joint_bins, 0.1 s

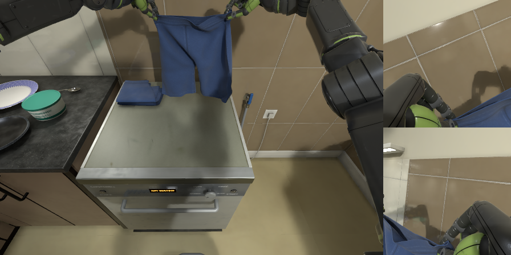R joints 98 14 -53 17 121 -59 -31, 740 -117 389, 19 75 -64, 76 30 58, 0, tips 14 38 123, 17 52 124, 7 45 63, -10 43 56, -22 42 51. L joints 117 28 -110 62 98 -21 32, 740 115 389, 49 -41 -77, -80 13 -59, 0, tips 15 -38 125, 17 -50 125, 6 -45 63, -10 -43 56, -22 -42 51. Torso joints 409. Base. Head 0 46. Camera 106 0 529, 69 0 -72, 0 -100 0

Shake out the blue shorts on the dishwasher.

128 128 128 128 128 128 128 0 128 128 128 128 128 128 128 128 128 128 128 128 128 128 128 128 128 128 128 128 128 128 0 128 128 128 128 128 128 128 128 128 128 128 128 128 128 128 128 128 128 128 128 128
